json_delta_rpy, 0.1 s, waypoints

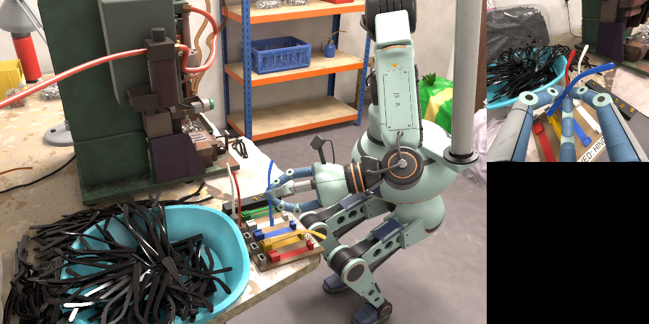R 514 287 108, 81 -51 -31, -58 -57 -58, 9, tips 0 -17 148, 9 5 146, -9 5 147. Base. Camera 847 926 593, -34 -80 -49, -92 40 -3

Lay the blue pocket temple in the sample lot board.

{"arm": {"position": {"x": -6.0, "y": -0.9, "z": -0.4}, "rotation": {"roll": 7.1, "pitch": 0.2, "yaw": -7.6}, "grip": 0.05, "thumb": {"thumb_x": 0.0, "thumb_y": 2.2, "thumb_z": -1.2}, "index": {"index_x": -0.4, "index_y": -1.5, "index_z": -0.4}, "middle": {"middle_x": 0.9, "middle_y": -0.6, "middle_z": -0.1}}, "base": {"forward": 0.3, "left": -0.2, "turn_left": 0.0}}
